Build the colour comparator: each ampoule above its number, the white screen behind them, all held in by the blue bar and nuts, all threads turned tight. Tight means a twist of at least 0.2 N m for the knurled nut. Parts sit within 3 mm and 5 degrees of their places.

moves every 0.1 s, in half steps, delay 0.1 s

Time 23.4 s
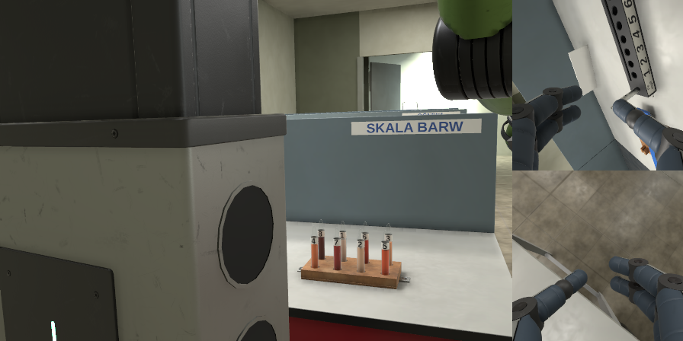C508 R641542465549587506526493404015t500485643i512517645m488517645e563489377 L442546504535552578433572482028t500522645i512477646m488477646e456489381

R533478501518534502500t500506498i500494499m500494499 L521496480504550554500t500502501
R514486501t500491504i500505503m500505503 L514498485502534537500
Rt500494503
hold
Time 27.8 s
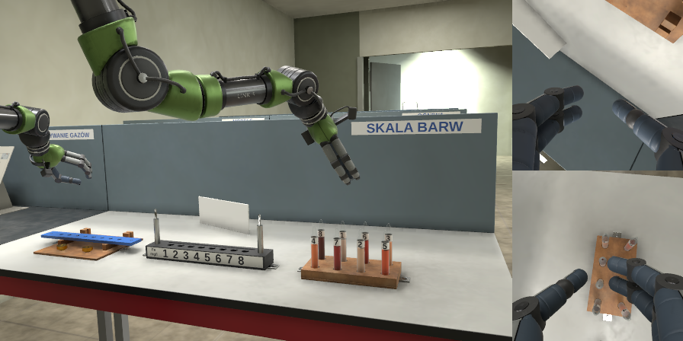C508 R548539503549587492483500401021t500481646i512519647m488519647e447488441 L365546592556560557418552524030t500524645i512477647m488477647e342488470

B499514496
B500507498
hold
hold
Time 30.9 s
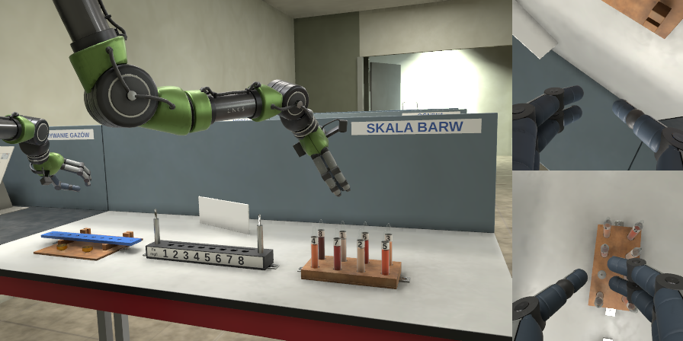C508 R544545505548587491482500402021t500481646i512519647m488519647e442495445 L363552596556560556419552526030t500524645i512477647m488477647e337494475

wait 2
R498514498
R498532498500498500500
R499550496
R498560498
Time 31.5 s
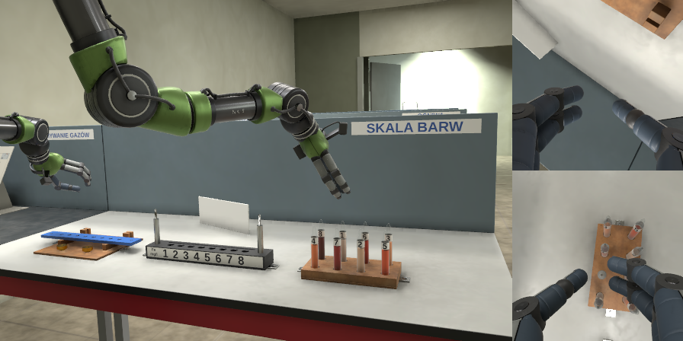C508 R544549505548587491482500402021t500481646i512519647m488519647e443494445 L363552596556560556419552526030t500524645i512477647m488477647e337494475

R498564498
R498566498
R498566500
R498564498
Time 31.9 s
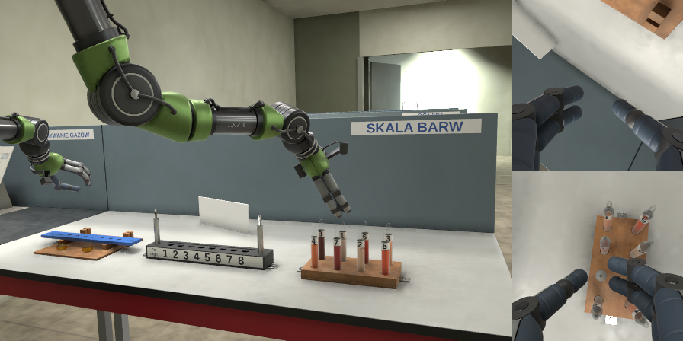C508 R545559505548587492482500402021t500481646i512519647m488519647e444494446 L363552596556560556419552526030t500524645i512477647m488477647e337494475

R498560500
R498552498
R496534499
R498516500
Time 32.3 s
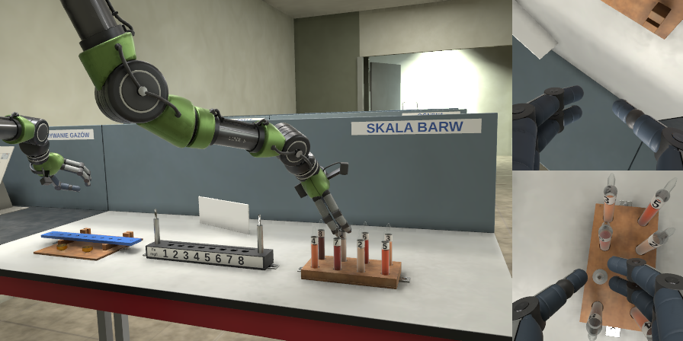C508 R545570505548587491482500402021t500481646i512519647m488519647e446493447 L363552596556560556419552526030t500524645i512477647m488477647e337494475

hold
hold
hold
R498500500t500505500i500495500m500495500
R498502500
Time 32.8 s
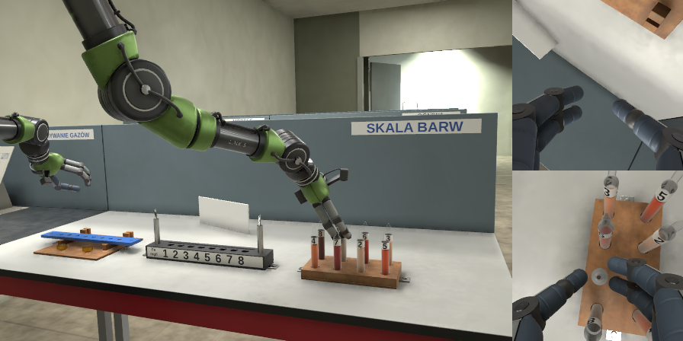C508 R545572505548587492482500402021t500481646i512519647m488519647e447492448 L363552596556560556419552526030t500524645i512477647m488477647e337494475

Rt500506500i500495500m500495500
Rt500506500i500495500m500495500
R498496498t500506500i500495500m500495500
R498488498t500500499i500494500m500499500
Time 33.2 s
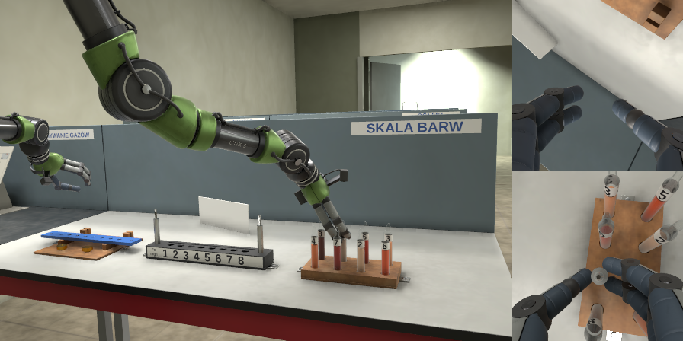C508 R545573505548587492483500402010t500487646i512513647m488514647e447492448 L363552596556560556419552526030t500524645i512477647m488477647e337494475

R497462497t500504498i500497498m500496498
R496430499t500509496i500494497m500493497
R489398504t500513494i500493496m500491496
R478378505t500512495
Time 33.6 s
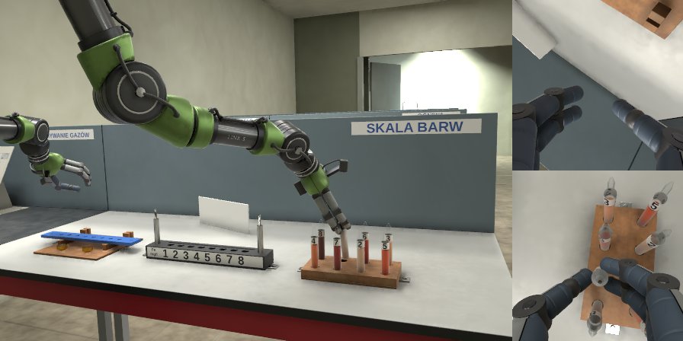C508 R544565505548587492483500402007t500488645i512511646m488513647e445493447 L363552596556560556419552526030t500524645i512477647m488477647e337494475

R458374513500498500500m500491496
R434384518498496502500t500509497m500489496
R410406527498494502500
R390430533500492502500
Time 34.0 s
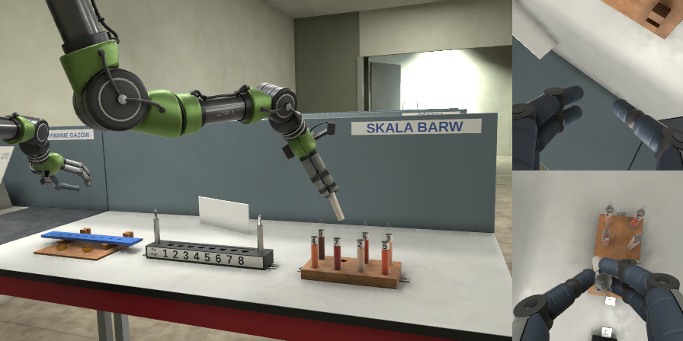C508 R536544508548587492484500401004t500490644i512510646m488514647e438496443 L363552596556560556419552526030t500524645i512477647m488477647e337494475

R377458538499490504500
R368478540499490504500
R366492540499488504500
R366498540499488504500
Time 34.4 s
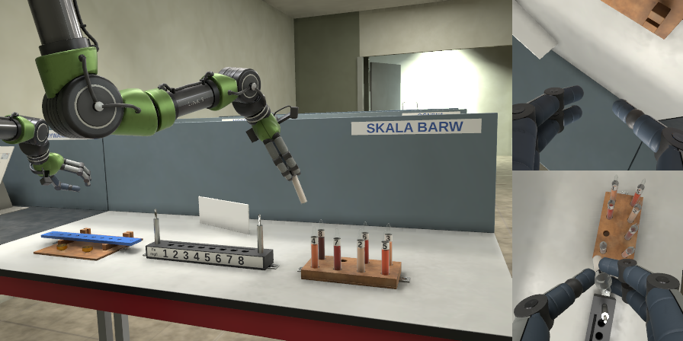C508 R515537515547588495490499401004t500490645i512510646m488513647e428498439 L363552596556560556419552526030t500524645i512477647m488477647e337494475

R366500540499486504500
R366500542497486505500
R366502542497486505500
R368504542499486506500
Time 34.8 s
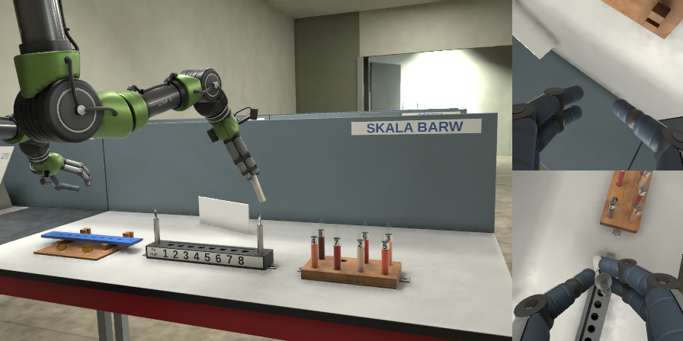C508 R491537522546589497498498400004t500490645i512510646m488513647e421500434 L363552596556560556419552526030t500524645i512477647m488477647e337494475

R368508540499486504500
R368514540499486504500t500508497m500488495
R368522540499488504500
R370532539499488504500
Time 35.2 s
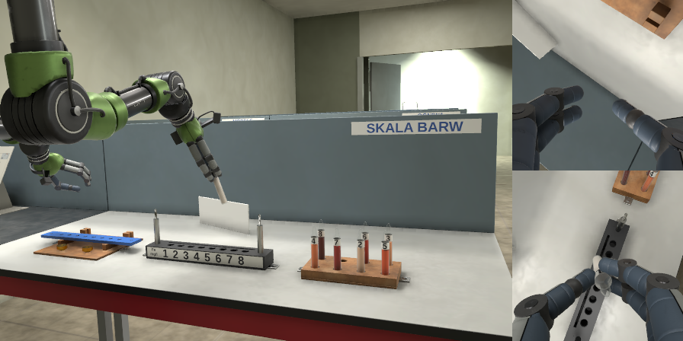C508 R468539530544590500507497400004t500490645i512510646m488513647e417500431 L363552596556560556419552525030t500524645i512477647m488477647e337494475

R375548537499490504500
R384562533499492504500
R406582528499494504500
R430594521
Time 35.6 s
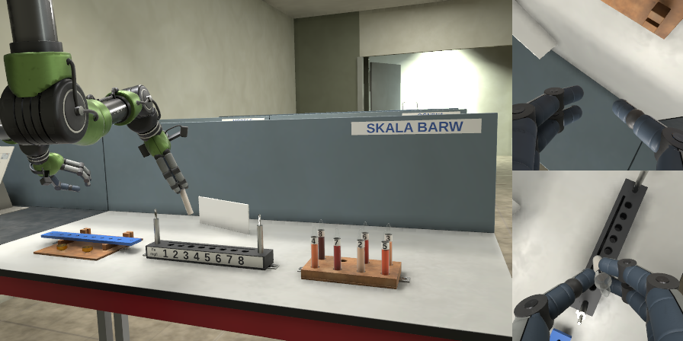C508 R447548537543590501512496401004t500490645i512510646m488513647e417500432 L363552596556560556419552525030t500524645i512477647m488477647e337494475

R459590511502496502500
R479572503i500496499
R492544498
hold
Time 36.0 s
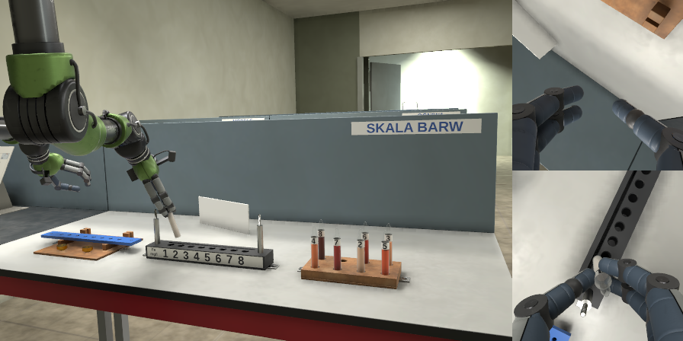C508 R440563539542591502514496401004t500490645i512510646m488513647e416500435 L363552596556560556419552525030t500524645i512477647m488477647e337494475

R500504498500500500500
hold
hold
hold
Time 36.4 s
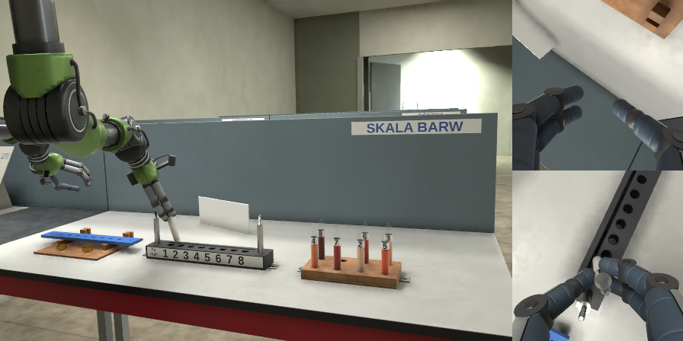C508 R440564539542591502514496401004t500490645i512510646m488513647e416500435 L363552596556560556419552526030t500524645i512477647m488477647e337494475

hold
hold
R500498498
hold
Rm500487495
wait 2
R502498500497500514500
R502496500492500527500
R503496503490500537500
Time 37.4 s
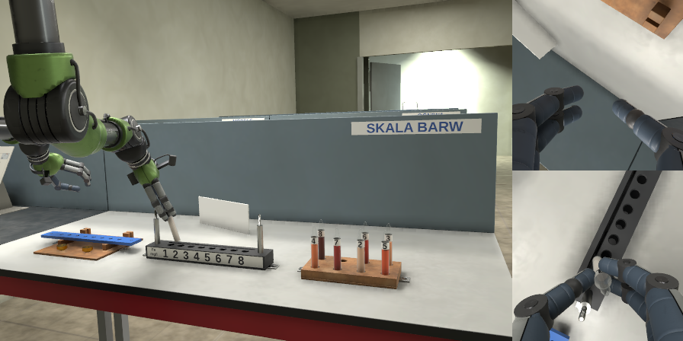C508 R440564539540592502514496401004t500490645i512510646m488513647e416500435 L363552596557560556419552526030t500524645i512477647m488477647e337494475

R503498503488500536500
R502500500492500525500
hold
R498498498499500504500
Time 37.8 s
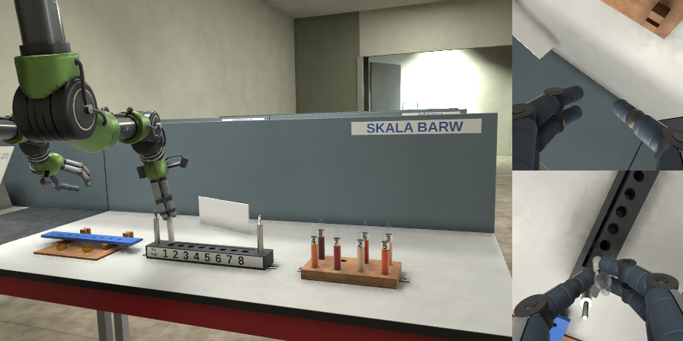C508 R440564540521598496515492401004t500490645i512510646m488513647e418499440 L363552596556560556419552526030t500524645i512477647m488477647e337494475

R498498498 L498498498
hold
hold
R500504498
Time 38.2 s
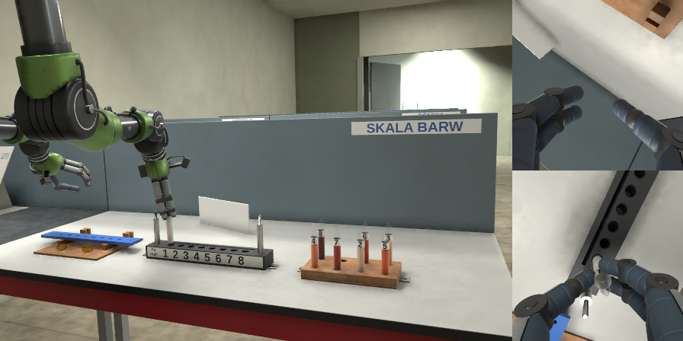C508 R440564540519598495515492401004t500490645i512510646m488513647e418499440 L363552596556560556419552526030t500524645i512477647m488477647e337494475

R498508498
R498514498
R498520498
R498526498
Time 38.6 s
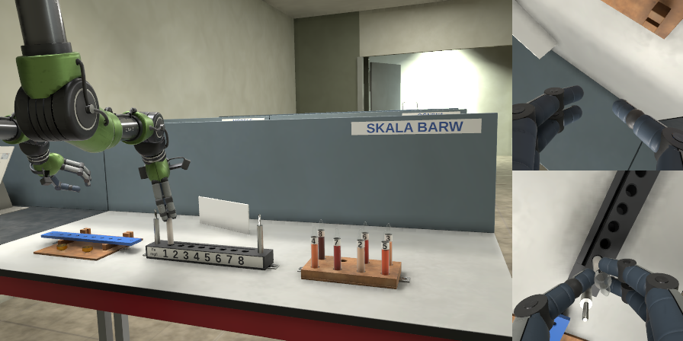C508 R440566540519598495515492401004t500490645i512510646m488513647e418499440 L363552596556560556419552526030t500524645i512477647m488477647e337494475

R498528498
R498528498t500507497m500487494
R500524498
R500516498
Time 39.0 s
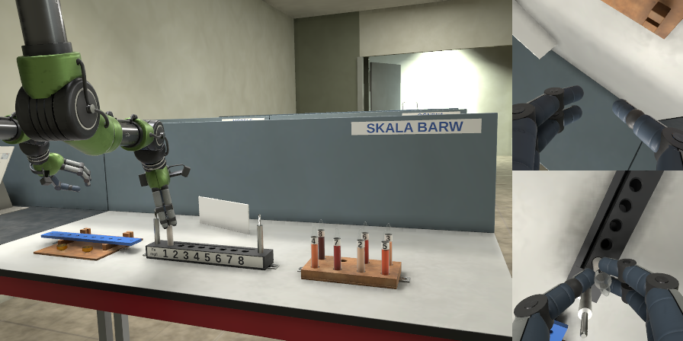C508 R440570540519598495515492401004t500490645i512510646m488513647e418499441 L363552596556560556419552526030t500524645i512477647m488477647e337494475

hold
hold
hold
Rt500504498i500498499m500493497 L500496500499506504500
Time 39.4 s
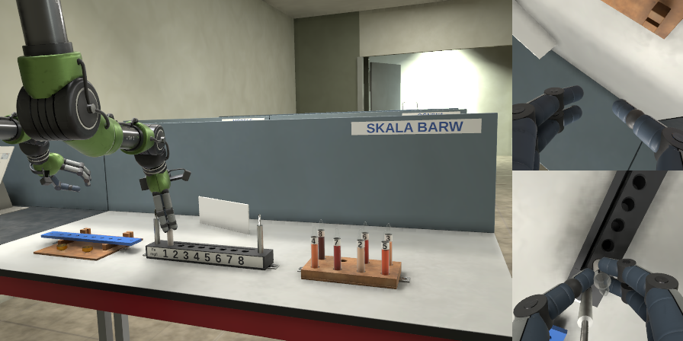C508 R440572540519598495515492401004t500490645i512509646m488513646e418499441 L363552596556560556419552526030t500524645i512477647m488477647e337494475

R498498498t500500501i500500501m500499500 L501496504500510508500
R498496498t500498500i500502500m500502500 L503494507499514512500
R498492498t500497500i500503500m500503500 L505494507499516514500
R500476498t500496499i500504499m500504499 L505492507498520516500
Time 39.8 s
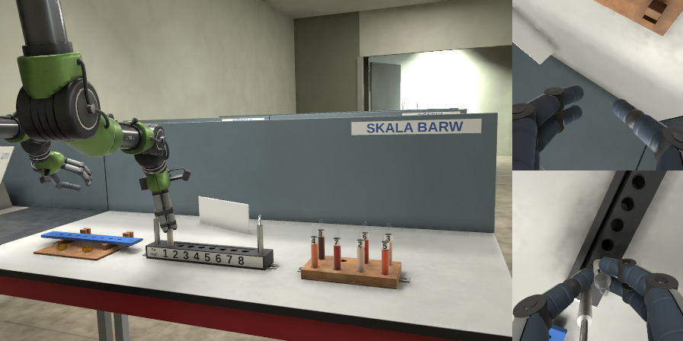C508 R440572540519598495515492401008t500488645i512510646m488515647e418499441 L363552597557563553418548530030t500524645i512477647m488477647e337495477

R503454497t500494500i500507500m500505500 L504492509500522518500
R519426490i500507500 L504492509500522518500
R537406480500502498500t500496501i500505501m500501501 L504492509500522518500
R567408466501504496500 L506490510500520518500
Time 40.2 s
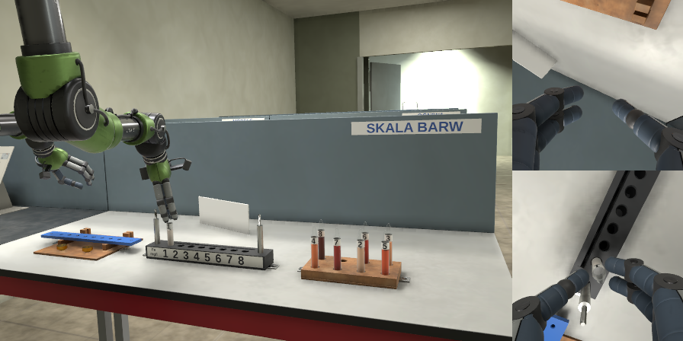C508 R442563539519598496515493401019t500482645i512517646m488519647e418499440 L364551599556570545418540541030t500524645i512477647m488477647e337496480

R591422453502506492500m500499500 L506490510502520519500
R609442444502508492500 L506492510501520521500
R616458440502508490500 L506492510501522521500
R622470439503510488500 L506490510502522519500
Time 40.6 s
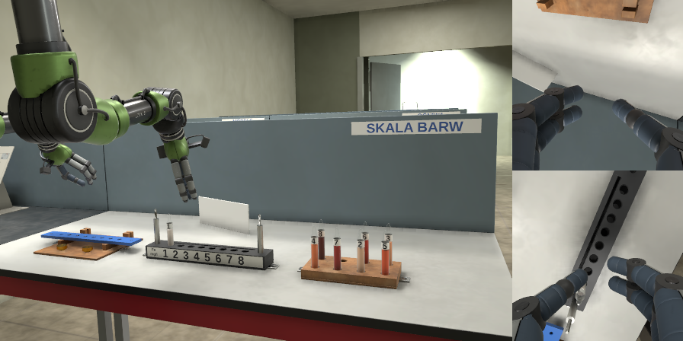C508 R458550531522597496511493401020t500481646i512518647m488518647e418500435 L365550601552576539419530551030t500524645i512477647m488477647e337497484

R622478439503510486500 L506492510504520519500
R623486437503512486500 L504492509504520519500
R623490437503512486500 L506492510504520519500
R623494437504512484500 L506490510504520519500
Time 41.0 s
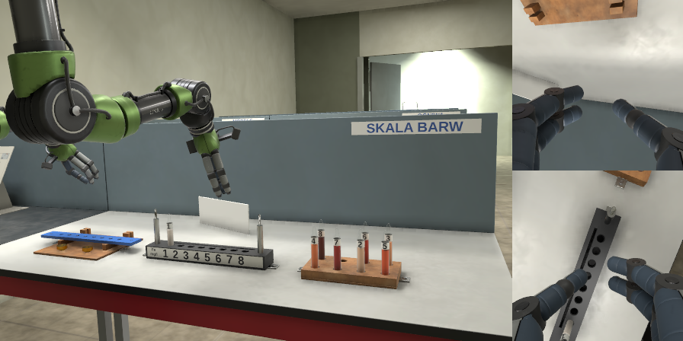C508 R480547521529596496505495400020t500481646i512518647m488518647e419500432 L366549602547581534424519562030t500524645i512477647m488477647e336498488

R623496437504512484500 L506492510506520520500
R623498437504512484500 L506492510506520520500
R623498437502514484500 L506492510506520520500
R622500439502514484500 L506492512508520520500
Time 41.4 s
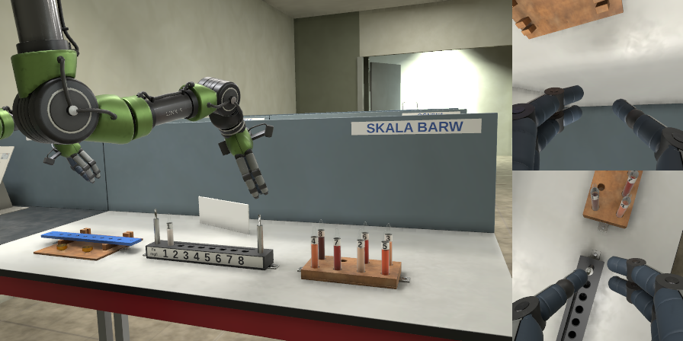C508 R502546510537593496497497400020t500481646i512518647m488518647e420500432 L367547604541586531430508571030t500524645i512477647m488477647e336498490

R622500439502512484500 L506492510508520520500
R624502440501512486500 L506492510508520518500
R623506437501512486500 L506492510508520518500
R622514439501510488500 L506492510510518519500
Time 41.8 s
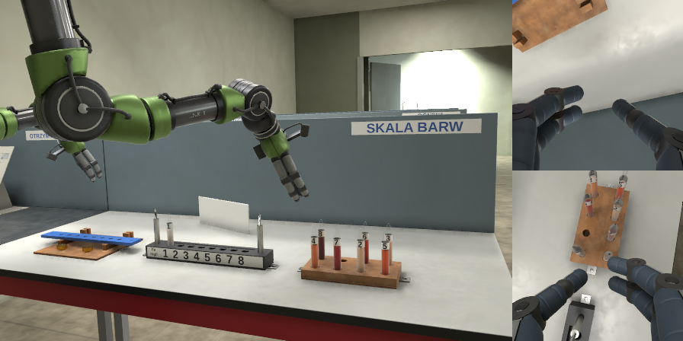C508 R526547498545589494488499401020t500481646i512518647m488518647e428499436 L369546607534589530440496580030t500524645i512477647m488477647e336499493

R620524441500508490500 L506492510510518519500
R611540445500508492500 L506492510510518519500
R595554452500506492500 L506492510512520519500
R561562467 L506492510513518517500
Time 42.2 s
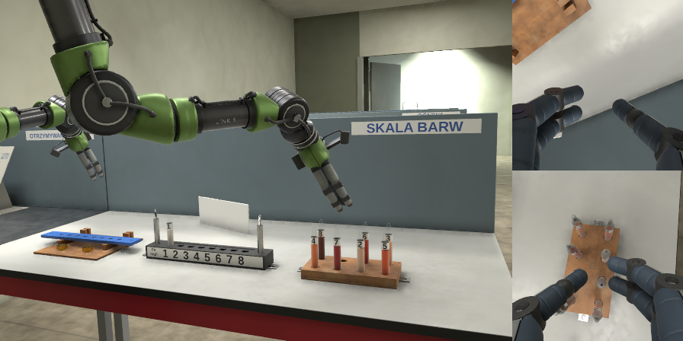C508 R545552489548587492484500401020t500481646i512518647m488518647e436497438 L370545608528591532450486585030t500524645i512477647m488477647e336499494

R529558482501502496500 L506492510514518518500
R506540493 L506492510514518518500
L504492511514518518500
R498504500 L504492511515518516500
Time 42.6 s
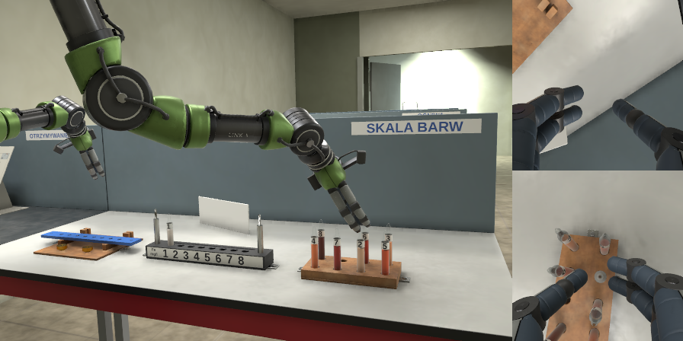C508 R551562486550586491483500402020t500481646i512518647m488518647e442496439 L371544611520591537463472589030t500524645i512477647m488477647e335499494

L506492512515518516500
L506494510515518516500
L506494510515516514500
L505494507514514511500
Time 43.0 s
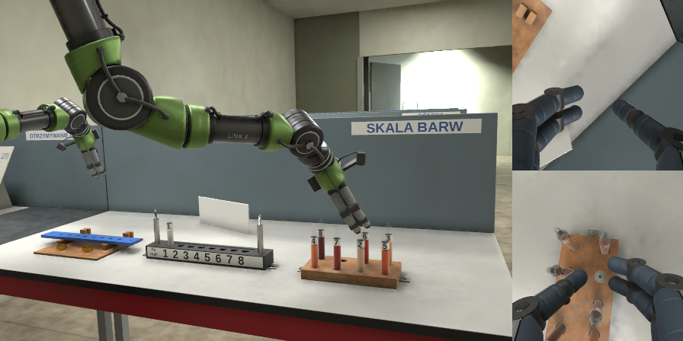C508 R551562486550586491483500402020t500481646i512518647m488518647e442495439 L372543613517589543475462589030t500524645i512477647m488477647e335499493

L503494507512512509500
L502496502509508506500
hold
hold
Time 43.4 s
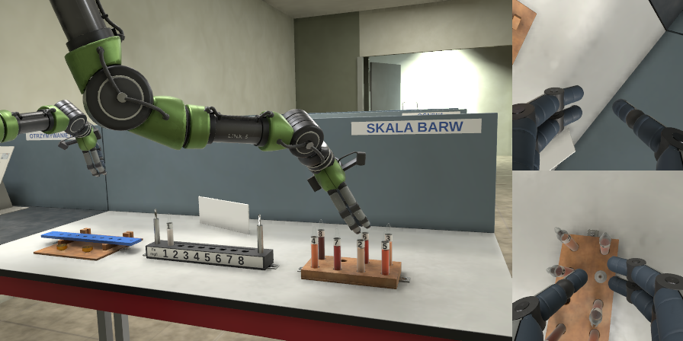C508 R551562486550586491483500402020t500481646i512518647m488518647e442495439 L373542614515587547483455588030t500524645i512477647m488477647e334499493

hold
L498500500
R498508500e502514500 L498510500e502514502
R498524500e502530500 L498526500e502532502
R498542500e502546500 L498542500e500546502
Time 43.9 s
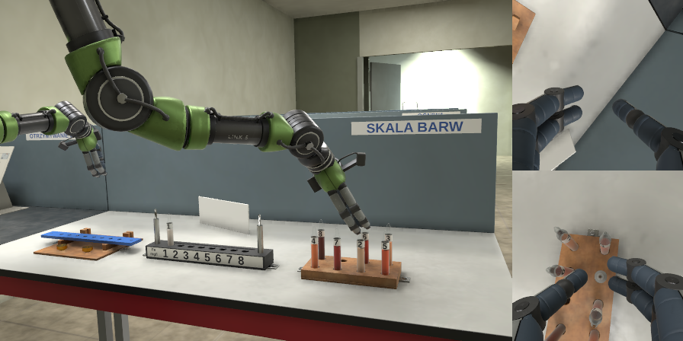C508 R551563486550586491483500402020t500481646i512518647m488518647e442496439 L373543614515587548483455587030t500524645i512477647m488477647e334499492

R498550498e502550500 L498548500e500552502
R498546498e502550500 L498546500e500550502
R498530498e502536500 L498532498e500536502
hold
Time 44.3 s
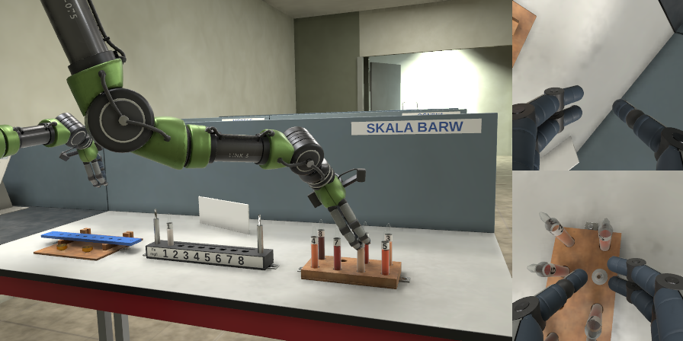C508 R551571486550586491483500402020t500481646i512518647m488518647e442504439 L373551614515587548483455587030t500524645i512477647m488477647e334507492

R498502500
hold
hold
L498500500
hold
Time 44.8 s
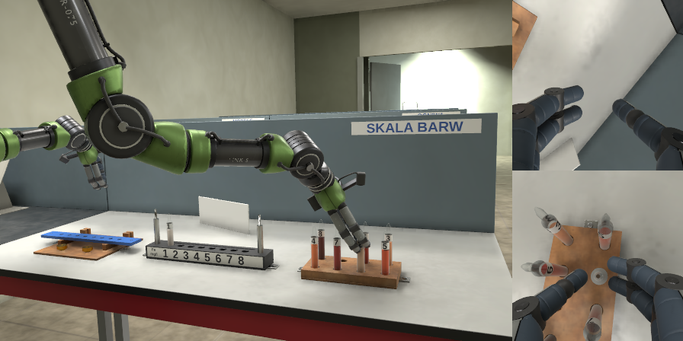C508 R551572486550586491483500402020t500481646i512518647m488518647e442506439 L373552614515587548483455587030t500524645i512477647m488477647e334509492

R500500500t500506500i500495500m500494500
R498504500
R498504500t500506500i500495500
Rt500506500i500495500m500494500
R498498500t500501500i500495500m500499500
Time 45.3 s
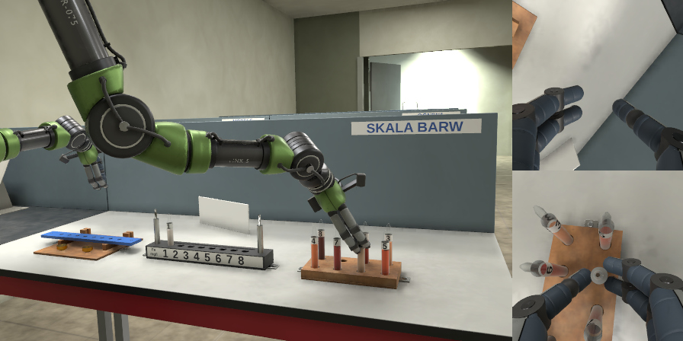C508 R551573486550586491483500402011t500486646i512514647m488514647e442506439 L373552614515587548483455587030t500524645i512477647m488477647e334509492

R498494500t500502499i500499499m500498499
R498478498t500506497i500496498m500495498
R500452498t500511495i500494497m500492497
R494420501i500493497
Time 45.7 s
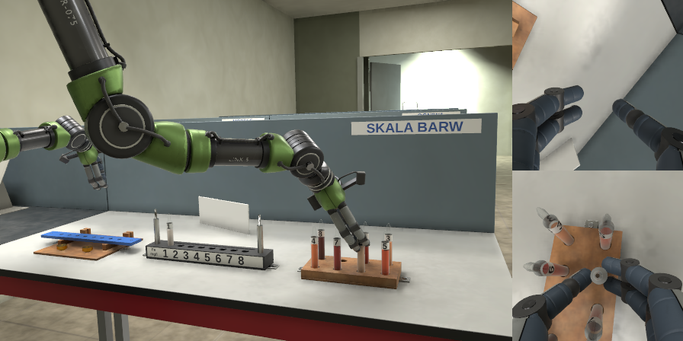C508 R551571486550586491483500402009t500487646i512513647m488513647e442506439 L373552614515587548483455587030t500524645i512477647m488477647e334509492

R484394507m500492497
R466384515500500502500m500491497
R445388525499500504500m500491496
R425402534499498506500t500510496i500492497m500490496
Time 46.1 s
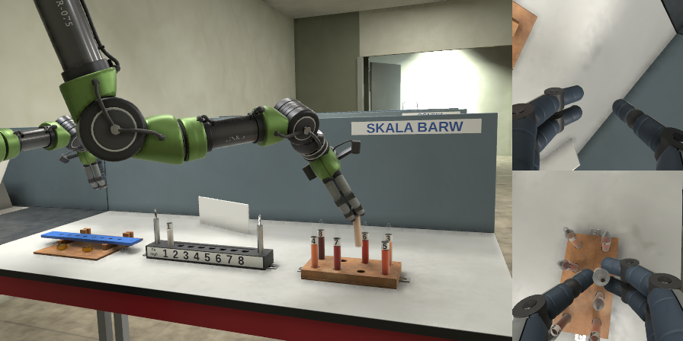C508 R547553488550586492483500401007t500489645i512512646m488513647e439507438 L373552614515587548483455587030t500524645i512477647m488477647e334509492

R408420543499498506500
R397440549498498508500
R390458553500496510500
R385472554499496512500
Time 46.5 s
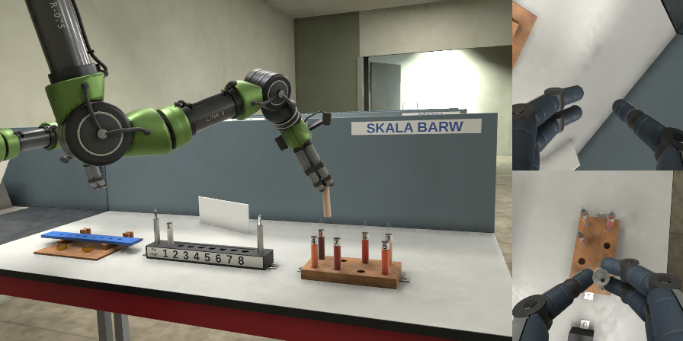C508 R531540496547588491484499401006t500489645i512512646m488512647e432509437 L373552614515587548483455587030t500524645i512477647m488477647e334509492

R383484554499496512500
R381490555499496512500
R381496555499496512500
R381498557499496514500
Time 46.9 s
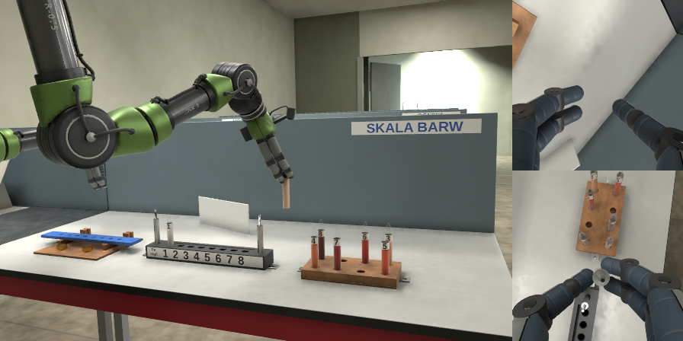C508 R511537506541591492487497401006t500489645i512512646m488512647e426510436 L373552614515587548483455587030t500524645i512477647m488477647e334509492

R381500555499496514500
R383502556499496514500
R383504556497496514500
R383508556497496514500
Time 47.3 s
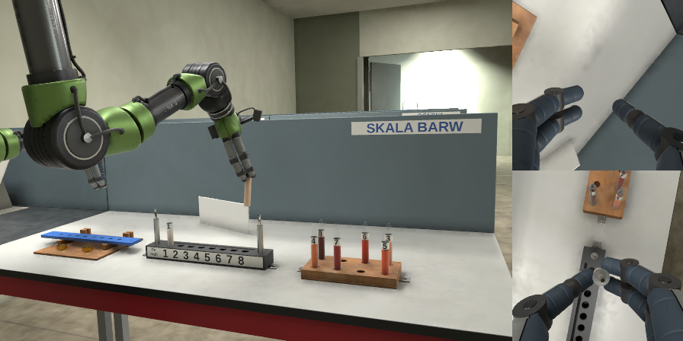C508 R490537516534594492489495401006t500489645i512512646m488512647e422510436 L373552614515587548483455587030t500524645i512477647m488477647e334509492

R383512556499496512500
R383520554499496512500
R385528554500496510500
R388542553500498510500
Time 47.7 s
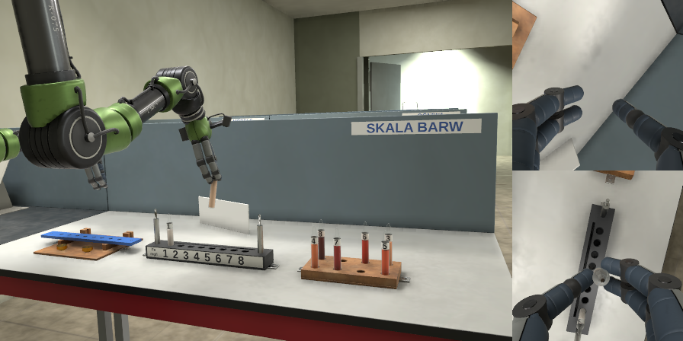C508 R467541527527596491492493401006t500489645i512512646m488512647e420510438 L373552614515587548483455587030t500524645i512477647m488477647e334509492

R394556550500498508500
R409572541498498508500
R429586531
R455588519
